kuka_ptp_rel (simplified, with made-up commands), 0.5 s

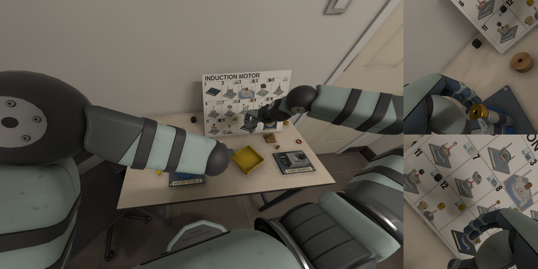R joints 159 63 24 124 56 10 -32, 463 -345 113, 0 0 -100, 99 -14 0, 40, tips 13 13 105, 20 66 106, 6 66 105, -8 34 55. L joints 138 -15 72 112 70 -5 40, 387 -75 108, 0 2 -100, -99 -10 0, 19, tips 13 -22 104, 20 -54 106, 5 -55 105, -8 -34 54. Torso joints 633. Base. Head -16 51. Camera 127 -24 561, 61 -17 -78, -28 -96 0

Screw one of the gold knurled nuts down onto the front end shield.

R: PTP_REL {A1 -0.23, A2 0.10, A3 -0.09, A4 -0.04, A5 -0.20, A6 0.22, A7 -0.14}
R: GRIP(39.8)
L: PTP_REL {A1 -7.32, A2 22.84, A3 -4.65, A4 10.19, A5 -27.28, A6 13.72, A7 -58.69}
L: GRIP(3.9)
L: SET_thumb({thumb_x 0.2, thumb_y -1.4, thumb_z -0.3})
L: SET_index({index_x -0.8, index_y 2.2, index_z -1.4})
L: SET_middle({middle_x 0.1, middle_y 1.2, middle_z -0.5})
L: SET_ring({ring_x 0.0, ring_y -0.1, ring_z -2.9})
SET_torso({t1 1.4})
